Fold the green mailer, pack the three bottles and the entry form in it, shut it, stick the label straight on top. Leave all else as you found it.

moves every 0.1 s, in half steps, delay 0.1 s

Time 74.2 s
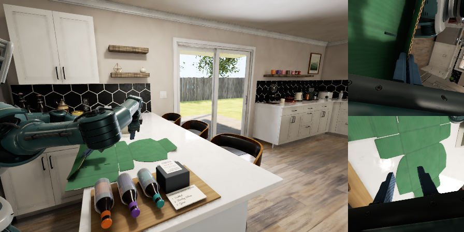C511 R440562452475582552464443574044e450526348 L364601465443560445442422475003e325546482

hold
hold
hold
hold
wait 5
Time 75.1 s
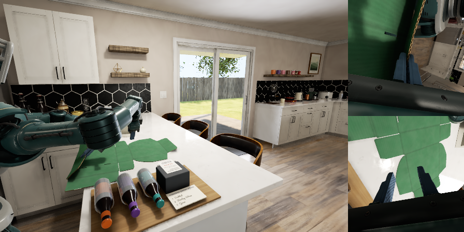C511 R440562452475582552464443574044e450526348 L364601465443560445443422475003e325546482

hold
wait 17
R506506514504500501500 L492478498502498484500
R514514531508500502500 L486454498506498464500
R517518538507502504500 L483440502507496452500
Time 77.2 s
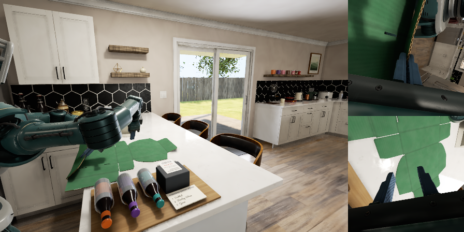C511 R440563453475581553465442573044e450526349 L363600464445563445440425474003e322544485

R515516537507502504500 L485442502505494452500e403440552
R517516538509502505500 L485442500505494452500
R517516538510500503500 L484444500505494452500
R517516538510500503500 L481448503505492452500
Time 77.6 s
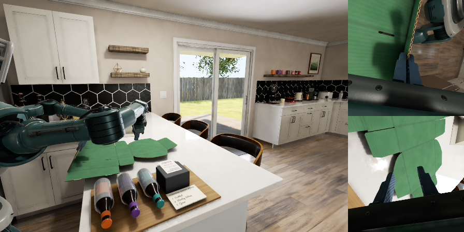C511 R443566461473577557467437570044e451525354 L360588464472581449419452468003e302531496

R517516538510502503500 L478452506505492452500
R517516538509502505500 L478456506505490452500
R517516538509502505500 L478458506505490454500e391494503
R517516536510502503500 L478460506505490454500e387498496
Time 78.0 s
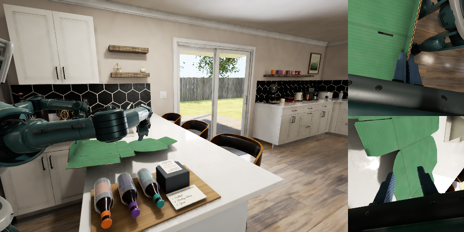C511 R446570469471573562469431566044e452526360 L356578465505589454409485461003e278527500

R516516533508502502500 L479464507504490455500
R511510522 L487478503502492471500
R504504509502500501500 L496492501
hold
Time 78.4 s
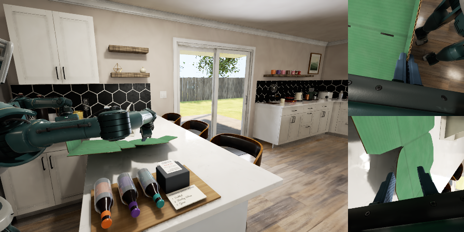C511 R449573476470569566471427563044e453527366 L351571466534585460412514455003e259528498

hold
hold
hold
R504514499516500511500
